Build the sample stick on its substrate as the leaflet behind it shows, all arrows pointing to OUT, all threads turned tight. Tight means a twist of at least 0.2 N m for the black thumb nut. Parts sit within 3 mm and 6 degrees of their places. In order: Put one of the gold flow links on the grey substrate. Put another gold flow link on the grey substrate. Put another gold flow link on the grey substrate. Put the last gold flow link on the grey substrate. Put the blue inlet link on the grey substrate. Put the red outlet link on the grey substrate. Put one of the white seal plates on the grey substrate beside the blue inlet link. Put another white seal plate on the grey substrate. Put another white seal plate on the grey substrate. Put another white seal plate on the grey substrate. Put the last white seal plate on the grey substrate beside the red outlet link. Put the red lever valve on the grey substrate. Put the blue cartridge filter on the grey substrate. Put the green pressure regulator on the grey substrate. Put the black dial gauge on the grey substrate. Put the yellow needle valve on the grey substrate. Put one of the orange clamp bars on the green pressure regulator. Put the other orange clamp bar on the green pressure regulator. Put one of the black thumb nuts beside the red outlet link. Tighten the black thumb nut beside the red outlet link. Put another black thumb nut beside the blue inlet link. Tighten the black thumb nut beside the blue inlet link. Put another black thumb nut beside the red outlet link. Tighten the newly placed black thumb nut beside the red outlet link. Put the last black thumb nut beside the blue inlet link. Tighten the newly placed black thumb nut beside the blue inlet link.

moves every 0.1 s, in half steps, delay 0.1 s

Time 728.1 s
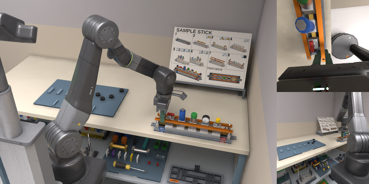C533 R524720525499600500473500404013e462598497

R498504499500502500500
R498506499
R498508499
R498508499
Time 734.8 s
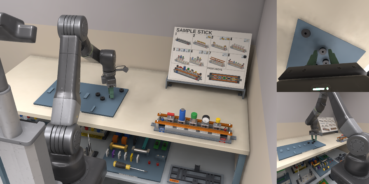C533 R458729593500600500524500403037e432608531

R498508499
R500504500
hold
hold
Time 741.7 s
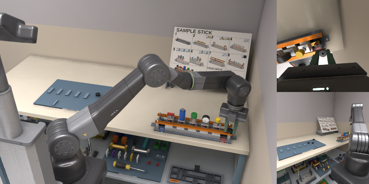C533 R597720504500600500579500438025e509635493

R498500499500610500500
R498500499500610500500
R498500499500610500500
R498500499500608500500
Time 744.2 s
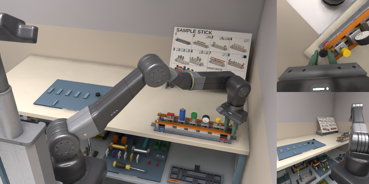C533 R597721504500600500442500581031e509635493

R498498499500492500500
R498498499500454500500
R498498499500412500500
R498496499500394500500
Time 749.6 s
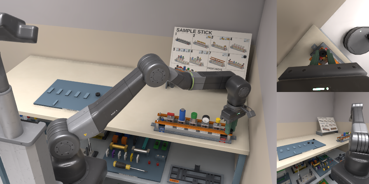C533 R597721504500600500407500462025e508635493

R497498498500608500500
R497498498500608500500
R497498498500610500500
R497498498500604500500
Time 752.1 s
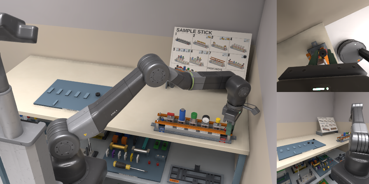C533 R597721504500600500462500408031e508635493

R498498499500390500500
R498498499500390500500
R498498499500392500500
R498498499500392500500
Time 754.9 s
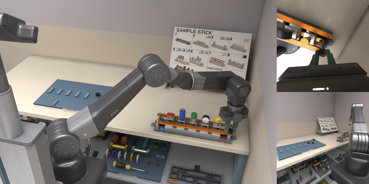C533 R597721504500600500600500497025e509635493

R498498499500610500500
R498498499500608500500
R498498499500608500500
R498498499500610500500
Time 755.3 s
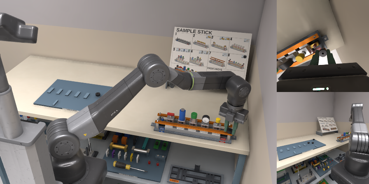C533 R597721504500600500572500431025e509635493

R498498499500610500500
R498498499500610500500
R498498499500610500500
R498498499500608500500
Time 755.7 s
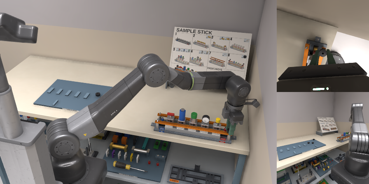C533 R597721504500600500497500400025e509635493

R498498499500608500500
R499498497500610500500
R499498497500610500500
R498498496500610500500
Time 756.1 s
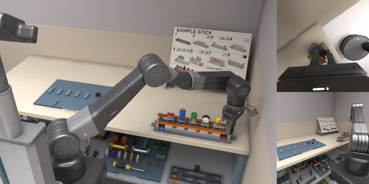C533 R597721504500600500417500444025e509635493

R498498496500610500500
R498498496500608500500
R498498496500608500500
R498498496500610500500
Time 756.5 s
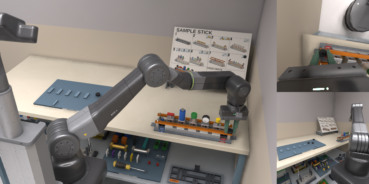C533 R597721504500600500403500523025e509635493

R497498498500604500500
R497498498500576500500
R497498498500544500510
R497498498500520500506
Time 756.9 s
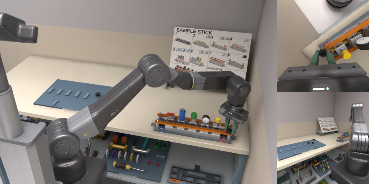C533 R597721504500600500435500576025e509635493

hold
hold
hold
hold
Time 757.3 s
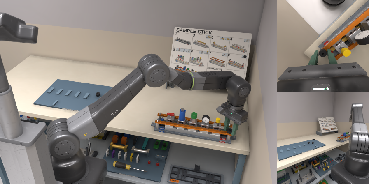C533 R597721504500600500442500581031e509635493

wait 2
R497498498500454500500
R497498498500406500500
R498498499500392500500
R498498499500392500500
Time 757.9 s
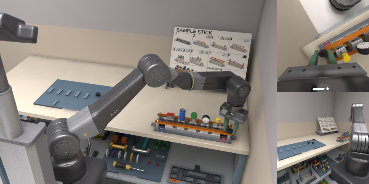C533 R597721504500600500412500547031e509635493

R498498499500390500500
R498498499502390501500
R498498499502392501500
R497498498500392500500
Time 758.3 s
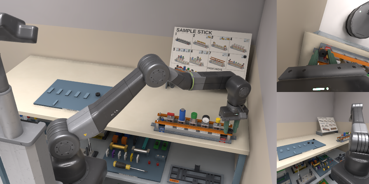C533 R597721504500600500406500467031e509635493

R497498498501390498500
R497498501501390498500
R498498499500392500500
R498498499500392500500
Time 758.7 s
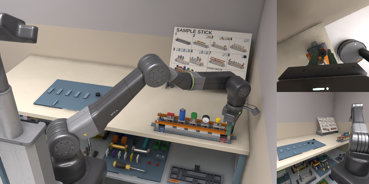C533 R597721504500600500452500412031e509635493

R497498498500390500500
R497498498500390500500
R498498499500392500500
R498498499500392500500
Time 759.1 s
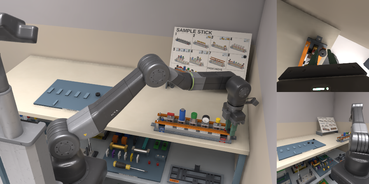C533 R597721504500600500543500410031e509635493

R497498498500390500500
R497498498501390498500
R498496499501392498500
R498496499500392500500
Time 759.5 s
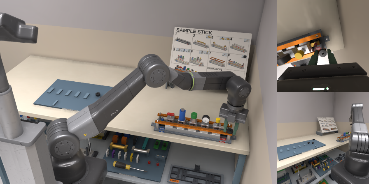C533 R597721504500600500596500471031e509635493

R497498501498390499500
R497500501500396500500
R497498498500424500500
R498498496501456498500
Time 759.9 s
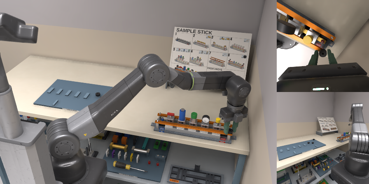C533 R597721504499600500588501547031e509635493

R498496499501482498500
R498498499500496500500
hold
R498498499500500500482
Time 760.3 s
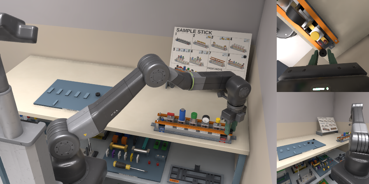C533 R597721504500600500581500558031e509635493

hold
hold
hold
hold
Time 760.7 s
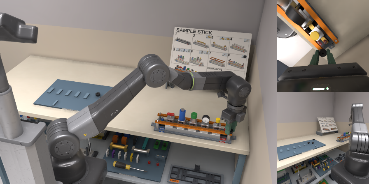C533 R597721504500600500581500559025e509635493

hold
R496498500500546500500
R496498500500594500500
R496498500500608500500
R497498501500608500500
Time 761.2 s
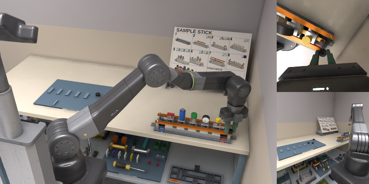C533 R597721504500600500600500507025e509635493

R498498499500610500500
R498498499500610500500
R498498499500608500500
R498498499500608500500
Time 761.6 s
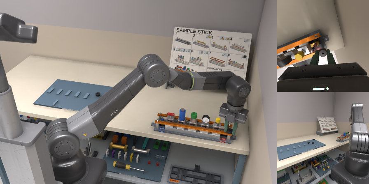C533 R597721504500600500572500431025e509635493

R498498499500610500500
R498498499500610500500
R498498499500610500500
R498498499500610500500
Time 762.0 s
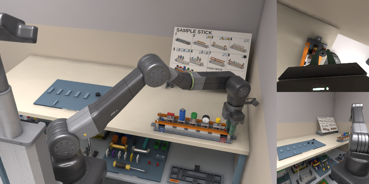C533 R597721504500600500497500400025e509635493

R498498499500608500500
R499498497500608500500
R499498497500610500500
R499498497500610500500
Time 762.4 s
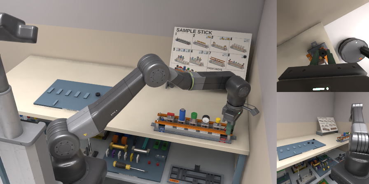C533 R597721504500600500424500435025e509635493

R498498496500610500500
R498498496500610500500
R498498496500608500500
R498498496500608500500
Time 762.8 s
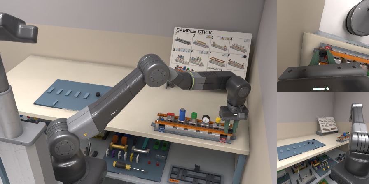C533 R597721504500600500401500513025e509635493

R498498496500610500500
R498498496500604500500
R497498498500576500500
R497498498500544500510
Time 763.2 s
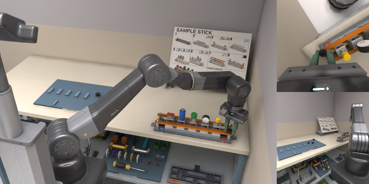C533 R597721504500600500435500576025e509635493

R497498498500520500506
hold
hold
hold
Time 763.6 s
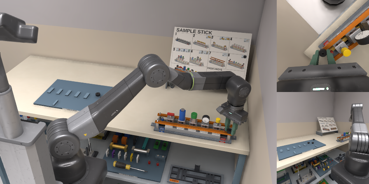C533 R597721504500600500442500581031e509635493

R497498498
hold
hold
R498498499500454500500
R498498499500408500500
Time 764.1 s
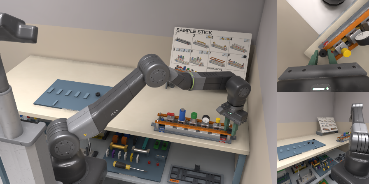C533 R597721504500600500431500572031e509635493

R498498499500392500500
R497498498500390500500
R497498498500390500500
R498496499502392501500
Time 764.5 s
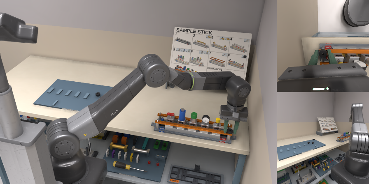C533 R597721504500600500400500497031e509635493

R498498499502392501500
R498498499501390498500
R496498500501390498500
R496498500500392500500
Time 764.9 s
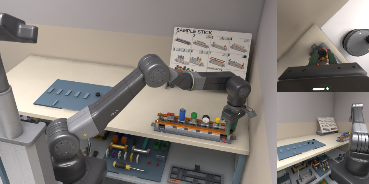C533 R597721504500600500435500424031e509635493

R498498499500392500500
R498498499500390500500
R498498499500390500500
R498498499500390500500
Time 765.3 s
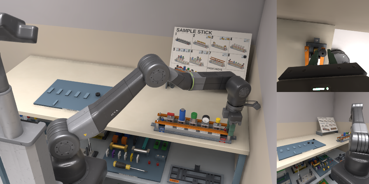C533 R597721504500600500513500401031e509635493

R498498499500392500500
R497498498500392500500
R497498498501390498500
R498498499501390498500
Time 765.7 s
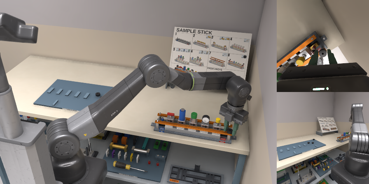C533 R597721504499600500576500435031e509636493

R498498499500392500500
R498498499500398500500
R497498498500436500500
R497496498498478499500
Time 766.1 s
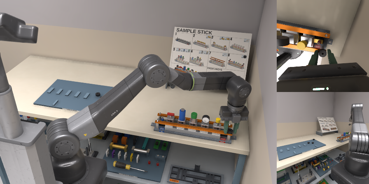C533 R597721504499600500600501508031e509635493

hold
R497498501501500498500
R498500499501500498482
R498498499500500500500
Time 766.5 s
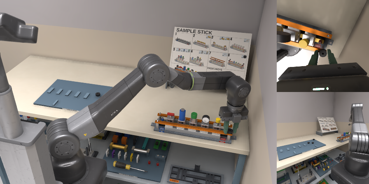C533 R597721504500600500599500510031e509635493

hold
hold
hold
hold
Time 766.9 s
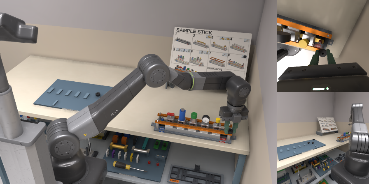C533 R597721504500600500599500510025e509635493

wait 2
R497498498500546500500
R497498498500594500500
R497498498500608500500
R497498498500608500500
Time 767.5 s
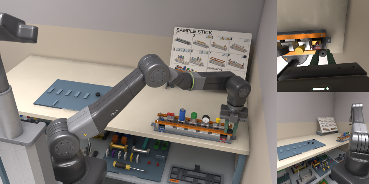C533 R597721504500600500590500456025e509635493

R498498499500610500500
R498498499500610500500
R498498499500608500500
R498498499500608500500
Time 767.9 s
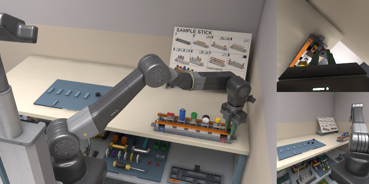C533 R597721504500600500528500404025e509635493

R498498499500610500500
R498498499500610500500
R497498498500610500500
R497498498500610500500
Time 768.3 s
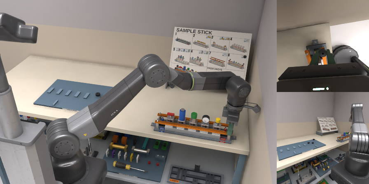C533 R597721504500600500447500415025e509635493

R497498498500608500500
R497498498500608500500
R497498498500610500500
R497498498500610500500
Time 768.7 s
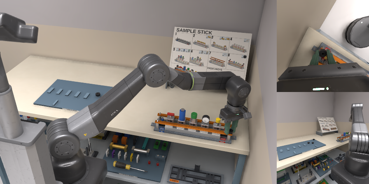C533 R597721504500600500402500482025e509635493

R497498498500608500500
R497498498500608500500
R497498498500610500500
R497498498500602500500
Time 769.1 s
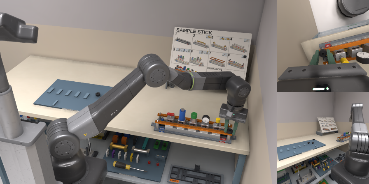C533 R597721504500600500421500561025e509635493

R497498498500564500500
R497498498500524500510
R497498498500504500506
hold
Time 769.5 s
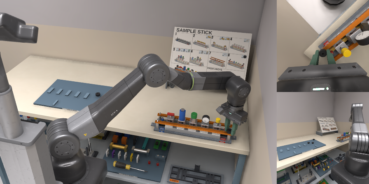C533 R597721504500600500442500581025e509635493

hold
hold
hold
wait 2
R498498499500454500500
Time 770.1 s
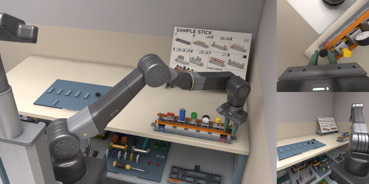C533 R597721504500600500441500581031e509635493

R498498499500408500500
R498498499500392500500
R497498498500392500500
R497498498500392500500
